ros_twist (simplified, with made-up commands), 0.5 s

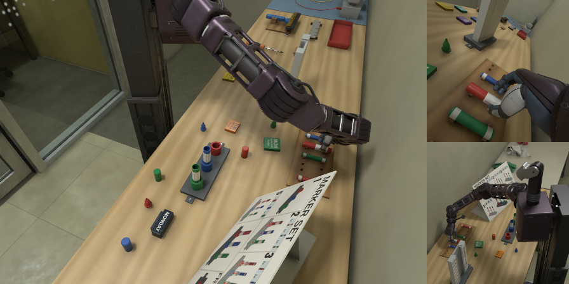R 496 -235 37, -18 8 -98, 39 92 0, 30, tips 13 19 104, 20 61 105, 5 61 105, -8 34 55, -18 33 50. Base. Camera 101 -842 695, 3 69 -73, 100 -2 2

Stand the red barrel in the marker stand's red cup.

twist: {linear: {x: -0.002, y: 0.001, z: -0.018}, angular: {x: 0.00, y: 0.00, z: 0.00}}
gripper: {position: 0.004}
thumb: {thumb_x: 0.000, thumb_y: 0.018, thumb_z: 0.001}
index: {index_x: 0.000, index_y: -0.019, index_z: 0.000}
middle: {middle_x: 0.000, middle_y: -0.016, middle_z: 0.000}
ring: {ring_x: 0.000, ring_y: 0.000, ring_z: 0.000}
little: {little_x: 0.000, little_y: 0.000, little_z: 0.000}
cmd_vel: {linear: {x: 0.000, y: 0.000}, angular: {z: 0.000}}
